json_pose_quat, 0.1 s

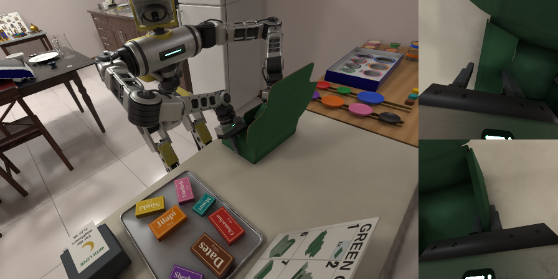R 431 17 23, 42 0 -91, -2 -100 -1, 10. L 432 250 64, 19 -3 -98, -2 -100 3, 63. Base. Camera 864 -435 604, -62 45 -64, 65 75 -10
{"right": {"position": [0.431, 0.017, 0.023], "rotation": [0.002, -0.977, 0.013, -0.213], "gripper": 0.010}, "left": {"position": [0.432, 0.250, 0.064], "rotation": [0.015, 0.995, -0.010, 0.094], "gripper": 0.063}, "base": [0.000, 0.000, 0.000]}

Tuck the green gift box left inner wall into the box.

{"right": {"position": [0.432, 0.016, 0.019], "rotation": [0.000, -0.976, 0.014, -0.218]}, "left": {"position": [0.434, 0.253, 0.049], "rotation": [0.002, 0.990, -0.012, 0.137], "gripper": 0.050}}
